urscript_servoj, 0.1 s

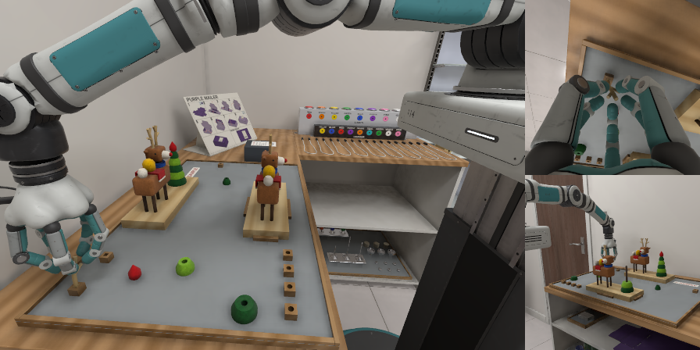R joints -12 79 38 0 63 138, 777 161 950, 0 0 -100, -59 -81 0, 27, tips 0 -21 146, 20 -7 146, 13 17 146, -13 18 146, -21 -6 146. Torso joints 860. Base. Camera 441 468 1249, 4 -92 -39, -100 -6 3
servoj([-0.2180, 1.3850, 0.6596, 0.0036, 1.0939, 2.4141])
rq_move(212)
set_thumb([0.000, -0.021, 0.146])
set_index([0.020, -0.007, 0.146])
set_middle([0.013, 0.017, 0.146])
set_ring([-0.013, 0.018, 0.146])
set_little([-0.021, -0.006, 0.146])
set_torso([0.860])
set_base([0.000, 0.000, 0.0000])

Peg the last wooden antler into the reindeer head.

servoj([-0.2178, 1.3926, 0.6495, 0.0035, 1.0953, 2.4139])
rq_move(225)
set_thumb([0.000, -0.018, 0.146])
set_index([0.017, -0.006, 0.146])
set_middle([0.010, 0.014, 0.146])
set_ring([-0.011, 0.015, 0.146])
set_little([-0.017, -0.005, 0.146])
set_base([0.000, 0.000, 0.0001])
